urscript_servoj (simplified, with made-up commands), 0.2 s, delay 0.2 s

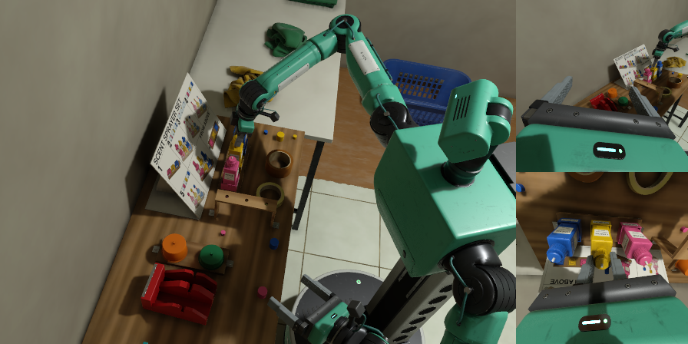R joints 55 94 -71 117 -101 66 -144, 438 -528 165, 18 -2 -98, 16 99 1, 30. L joints 26 35 -1 136 -101 64 -29, 497 152 444, 52 -85 -13, -82 -44 -38, 110. Torso joints 720. Camera 766 529 1426, -23 -57 -79, -96 25 9
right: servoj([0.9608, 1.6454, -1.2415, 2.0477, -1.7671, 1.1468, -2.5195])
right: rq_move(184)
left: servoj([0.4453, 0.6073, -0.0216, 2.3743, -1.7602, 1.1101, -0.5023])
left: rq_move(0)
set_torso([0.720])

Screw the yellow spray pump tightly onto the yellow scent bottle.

right: servoj([0.9715, 1.5727, -1.2146, 1.9692, -1.7009, 1.2945, -2.5613])
right: rq_move(207)
